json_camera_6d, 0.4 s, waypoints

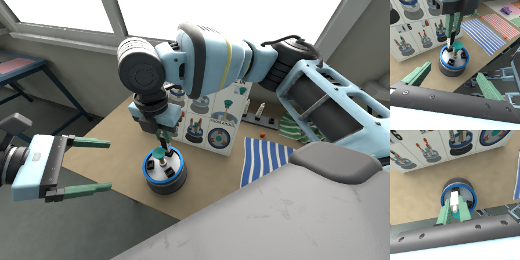R -91 21 384, 0 62 79, 94 27 -21, 17. L -218 81 314, 72 15 68, 41 70 -59, 108. Base. Head -25 50. Camera 1281, 0 -64 -77
{"right": {"position": [-0.091, 0.021, 0.384], "rotation": [0.346, -0.739, 0.578, 0.938, 0.273, -0.214], "gripper": 0.017}, "left": {"position": [-0.218, 0.081, 0.314], "rotation": [0.567, -0.696, -0.441, 0.405, 0.702, -0.586], "gripper": 0.108}, "base": [0.000, 0.000, 0.000], "head": [-0.435, 0.874]}

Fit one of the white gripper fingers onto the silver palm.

{"right": {"position": [-0.089, 0.024, 0.387], "rotation": [0.346, -0.740, 0.577, 0.938, 0.273, -0.213], "gripper": 0.011}, "left": {"position": [-0.218, 0.081, 0.314], "rotation": [0.567, -0.695, -0.441, 0.405, 0.702, -0.586], "gripper": 0.108}, "base": [0.000, 0.000, 0.000], "head": [-0.433, 0.875]}
